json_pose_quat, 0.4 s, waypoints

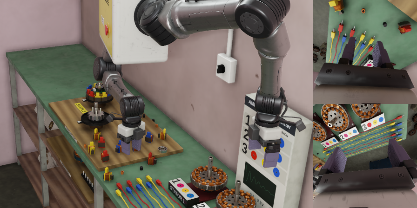R 301 -446 1135, 0 0 -100, 0 -100 0, 94. L 8 14 927, 0 0 -100, 87 49 0, 41. Base. Camera -350 -1648 1893, 24 88 -42, 97 -24 4
{"right": {"position": [0.301, -0.446, 1.135], "rotation": [0.001, -1.000, 0.000, 0.000], "gripper": 0.094}, "left": {"position": [0.008, 0.014, 0.927], "rotation": [0.001, -0.504, -0.864, -0.002], "gripper": 0.041}, "base": [0.000, 0.000, 0.000]}

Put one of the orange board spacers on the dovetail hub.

{"right": {"position": [0.301, -0.447, 1.135]}, "left": {"position": [-0.019, 0.031, 0.877], "rotation": [0.001, -0.507, -0.862, -0.001], "gripper": 0.022}}
